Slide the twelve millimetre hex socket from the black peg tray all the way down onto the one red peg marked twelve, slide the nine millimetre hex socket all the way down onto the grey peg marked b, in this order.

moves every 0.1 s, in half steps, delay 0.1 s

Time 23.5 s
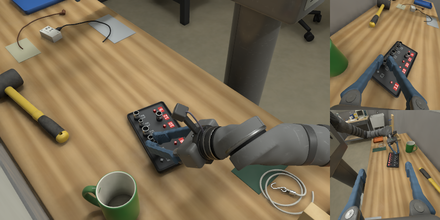C548 R458594440558545432424499435124e451623535 L488649360432558545555500583011e613626347

hold
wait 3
L500500500503500505500
L500502500505500513500
L500502500508498516500
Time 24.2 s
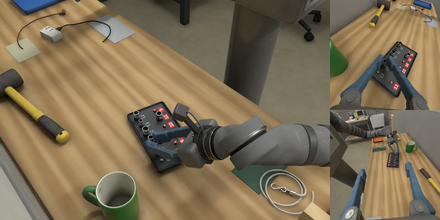C548 R458594440558545432424499435124e451623535 L488649360432557546555500583011e613626347

L500502500509498515500
L499500498506498510500
hold
L500500500
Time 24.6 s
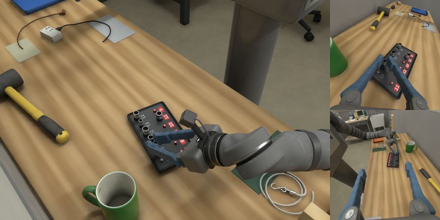C548 R458594440558545432424499435124e451623535 L488649360427550547555501584011e615629350

hold
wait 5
L500502500
L500506500
L500508500
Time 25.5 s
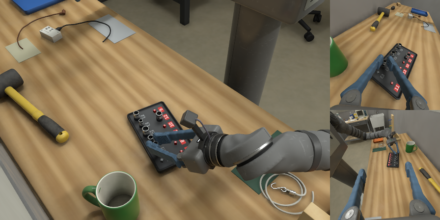C548 R458594440558545432424499435124e451623535 L488649360427549547554501584011e616629350

L500508500
L500508500
L500510500
L500512500
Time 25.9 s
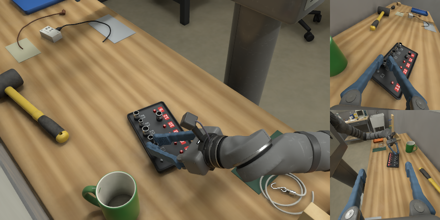C548 R458594440558545432424499435124e451623535 L488651360427549547554501584011e616629350

L500512500
L500510500
hold
hold
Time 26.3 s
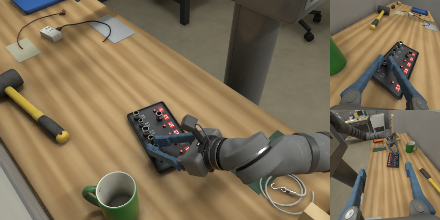C548 R458594440558545432424499435124e451623535 L488652360427549547555501584011e616630351

L500504500500500500510
hold
hold
hold
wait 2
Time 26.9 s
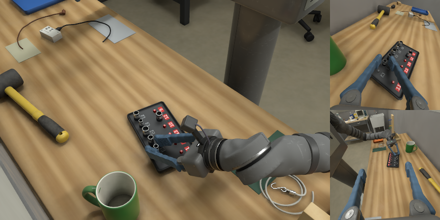C548 R458594440558545432424499435124e451623535 L488653360427549547555501584022e616630351

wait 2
L500496500
L500488500
L500476500
L502460499
L505442497500500500538
